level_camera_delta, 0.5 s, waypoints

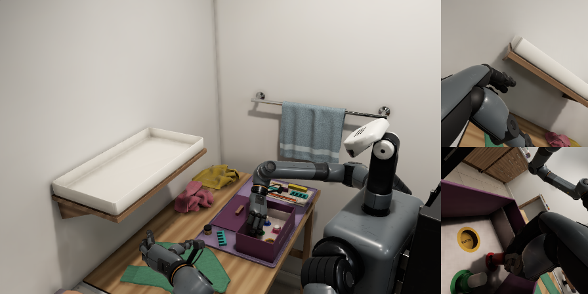R 90 902 1129, -33 92 -20, 2 -20 -98, 6, tips 17 35 124, 25 59 125, 6 57 125, -13 41 58. L -166 663 799, 9 28 95, 99 10 -12, 96, tips 17 13 122, 29 -106 123, 6 -107 125, -18 -107 121. Base. Camera 974, -2 43 90, 100 4 0

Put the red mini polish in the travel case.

R498510503499499499494t500506498i500495498m500497499r500501500 L500500500 B500500500
